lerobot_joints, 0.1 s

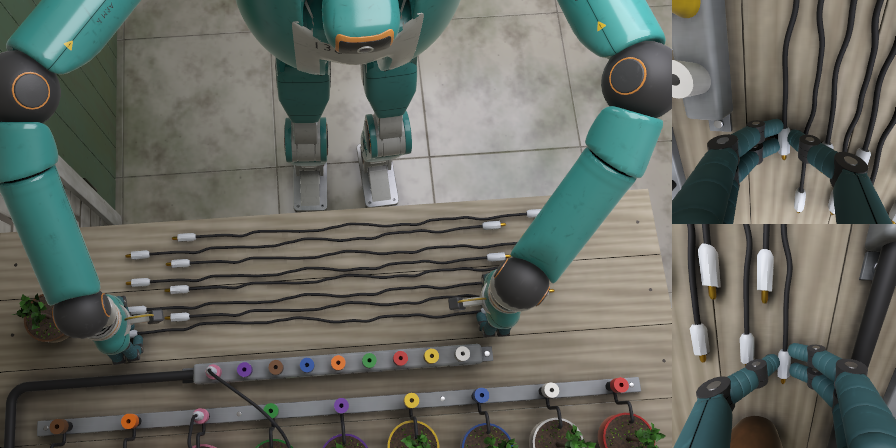R joints 93 60 -121 66 122 -53 4, 535 -406 15, 0 0 -100, 99 12 0, 8, tips 0 -13 144, 12 12 145, -12 12 145. L joints 102 40 -123 73 -62 50 -140, 542 190 17, 1 1 -100, -100 0 -1, 5, tips 0 12 145, 12 -9 146, -12 -11 146. Torso joints 482. Base. Camera 707 -79 1221, -27 2 -96, 8 100 0
{"right_j1.pos": 93.3, "right_j2.pos": 60.3, "right_j3.pos": -120.9, "right_j4.pos": 65.8, "right_j5.pos": 121.8, "right_j6.pos": -52.6, "right_j7.pos": 4.1, "right_grip.pos": 7, "right_thumb_x.pos": 0.0, "right_thumb_y.pos": -12.9, "right_thumb_z.pos": 143.6, "right_index_x.pos": 11.5, "right_index_y.pos": 12.4, "right_index_z.pos": 145.2, "right_middle_x.pos": -11.5, "right_middle_y.pos": 12.4, "right_middle_z.pos": 145.2, "left_j1.pos": 102.0, "left_j2.pos": 40.1, "left_j3.pos": -122.5, "left_j4.pos": 72.9, "left_j5.pos": -61.9, "left_j6.pos": 50.0, "left_j7.pos": -139.9, "left_grip.pos": 4, "left_thumb_x.pos": 0.0, "left_thumb_y.pos": 11.8, "left_thumb_z.pos": 144.7, "left_index_x.pos": 11.5, "left_index_y.pos": -9.1, "left_index_z.pos": 146.4, "left_middle_x.pos": -11.5, "left_middle_y.pos": -10.8, "left_middle_z.pos": 146.4, "t1.pos": 482.2, "forward.pos": 0.0, "left.pos": 0.0, "turn_left.pos": 0.0}

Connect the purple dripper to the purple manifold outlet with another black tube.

{"right_j1.pos": 93.2, "right_j2.pos": 60.2, "right_j3.pos": -120.9, "right_j4.pos": 65.6, "right_j5.pos": 121.9, "right_j6.pos": -52.6, "right_j7.pos": 4.1, "right_grip.pos": 14, "right_thumb_x.pos": 0.0, "right_thumb_y.pos": -19.0, "right_thumb_z.pos": 146.6, "right_index_x.pos": 11.5, "right_index_y.pos": 16.7, "right_index_z.pos": 147.0, "right_middle_x.pos": -11.5, "right_middle_y.pos": 16.8, "right_middle_z.pos": 147.0, "left_j1.pos": 101.9, "left_j2.pos": 40.0, "left_j3.pos": -122.5, "left_j4.pos": 72.7, "left_j5.pos": -61.9, "left_j6.pos": 50.0, "left_j7.pos": -140.0, "left_grip.pos": 0, "left_thumb_x.pos": 0.0, "left_thumb_y.pos": -21.2, "left_thumb_z.pos": 123.4, "left_index_x.pos": 11.5, "left_index_y.pos": 16.8, "left_index_z.pos": 131.6, "left_middle_x.pos": -11.5, "left_middle_y.pos": 17.0, "left_middle_z.pos": 131.5, "t1.pos": 481.9, "forward.pos": 0.0, "left.pos": 0.0, "turn_left.pos": 0.0}
